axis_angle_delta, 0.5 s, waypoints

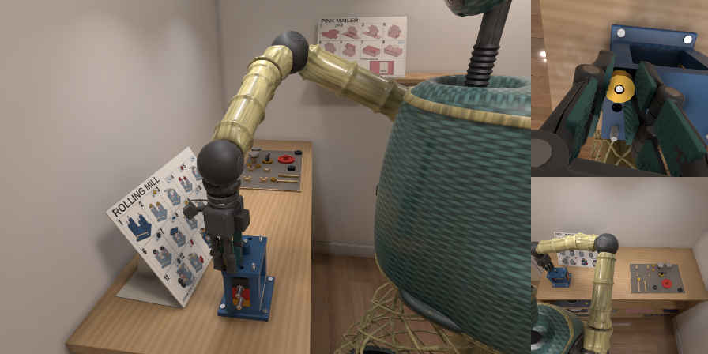R 412 383 166, 0 0 -100, 25 -97 0, 21. Base. Camera 43 771 624, 51 -74 -44, -83 -56 -1

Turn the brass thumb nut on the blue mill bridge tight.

position: -0.1 0.0 0.1; rotation: 0.00 0.01 -1.00 49.8; gripper: 1.2
base: 0.0 0.0 0.0
